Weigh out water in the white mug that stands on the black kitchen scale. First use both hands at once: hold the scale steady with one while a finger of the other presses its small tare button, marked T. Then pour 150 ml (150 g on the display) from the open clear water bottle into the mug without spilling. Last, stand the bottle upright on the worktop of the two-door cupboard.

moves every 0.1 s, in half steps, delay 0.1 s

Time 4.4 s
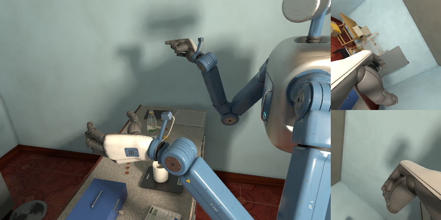C527 R501566586404493528529480594000t530563614i524568677m509562606r486557594l469555585e596673574 L453597421458497591590491542110t522499677i530368678m506368678r482367673l461366652e582672346

R472590465525474479500e613508559 L538562524469514510500t500489500i500511500m500511500r500511500l500508502
R475590463525474479500e605496560 L539564526470514512500t500489500i500511500m500511500r500511500l500508501
R480588463525476479500e596488560 L539562526469516510500t500489500i500511500m500511500r500511500l500509501
R483588461526476481500e589480559 L540562527469516510500t500490500i500511500m500511500r500511500l500509500
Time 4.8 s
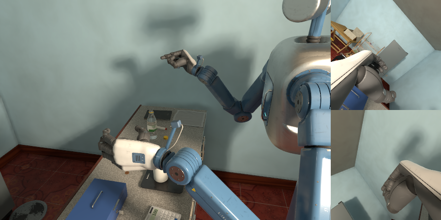C527 R495585578401503511509461592000t530563614i524568677m509562606r486557594l469555585e619675585 L460611426466514593594506533083t522486677i530382678m506382678r482381673l461377655e591665334

R485588460528474480500e580472559 L539560526469514510500t500490500i500511500m500511500r500511500l500510500
R489590459527474478500e572468561 L539560526469514510500t500491500i500511500m500511500r500511500l500510500
R492586461525476479500e562462559 L538560528469514510500t500491500i500511500m500511500r500511500l500510500
R497586457525476479500e554458556 L538560528470514512500t500491500i500510500m500511500r500511500l500511500
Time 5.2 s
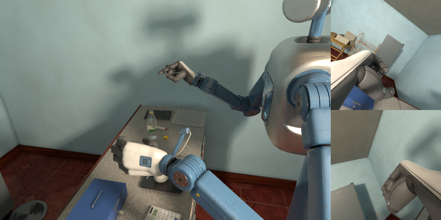C527 R492604569401516497488444582000t530563614i524568677m509562606r486557594l469555585e635671596 L468625431474531591596519521057t522474677i530396678m506396678r482395673l461390655e596657323

R501586455527474478500e547456555 L540562527470514512500t500490500i500510500m500511500r500511500l500511500
R505588455527474478500e540456554 L540562527469516510500t500490500m500505500r500505500l500511500
R509584455525474479500e532454551 L540560527469516510500t500490500i500506500m500505500r500505500l500505500
R514584451525476479500e525452548 L540560527469514510500t500498499i500504499m500502499r500503500l500505500
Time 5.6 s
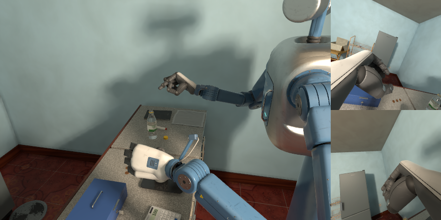C527 R492622559406532486467434567000t530563614i524568677m509562606r486557594l469555585e645663606 L476639437480548585595530506034t522462677i530407678m506407678r482406673l461404655e598650316

R518586449527476478500e517452545 L540560527469514510500t501488497i500510498m500507499r500503500
R522586449527476478500e511454541 L541560529469514510500t500499500i500501500m500502500l500502500
R524586448527474478500e506458539 L539560530469514510500t500497500i500501500m500499500
R527584447525474479500e500460538 L541562529471514509500t500489497i500505498m500502499
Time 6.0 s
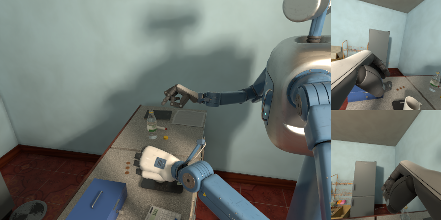C527 R495641548415548479448429548000t530563614i524568677m509562606r486557594l469555585e650655614 L484653442483564575592537490021t522455676i530413678m506412677r482409673l461407655e597646313

R531584445525474479500e494462534 L541562529471516509500t499501500i500498500m500499500
R536584442525476479500e490466529 L543562528470516512500t500499500i500501500m500501500
R540584441527476478500 L543562530470514512500t499508503i500494502m500498501
R543582437525476479500 L544562532469514510500
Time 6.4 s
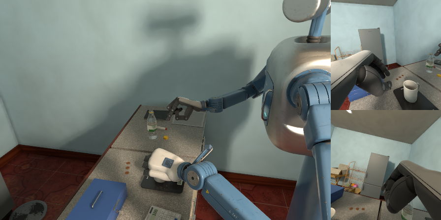C527 R502659536426563476432431526000t530563614i524568677m509562606r486557594l469555585e650649619 L492666447484577562587540472020t522453675i530414677m506411677r482410673l461407655e595646313

R545580436525476479500 L546562535469514510500t500503501
R547578433524476480500 L548564535469514510500
R548574430524476480500e464498504 L551568535471514509500
R548572425522478481500e459506498 L553566536472514511500
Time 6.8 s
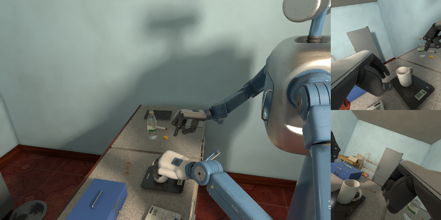C527 R511677523439577478421438503000t530563614i524568677m509562606r486557594l469555585e647647620 L501681453483587546581539456025t521457677i530410678m506410678r482410673l461407655e595651318

R547570424522478481500 L554566538472514511500
R538568424520480481500 L556564537471514509500
R524564426520480481500 L552558535475512508500
R512554434517482485500 L546548531479510508500
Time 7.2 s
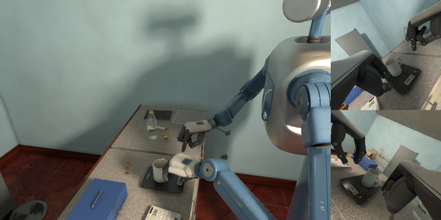C527 R520692508452586483415450483000t530563614i524568677m509562606r486557594l469555585e640651618 L511695460479593529573534441025t521457677i530410678m506410678r482410673l461407655e596659325

R507542446514486489500 L536538525485508505500
R504524467507492492500 L523522515490506503500
R504508485503496496500
hold
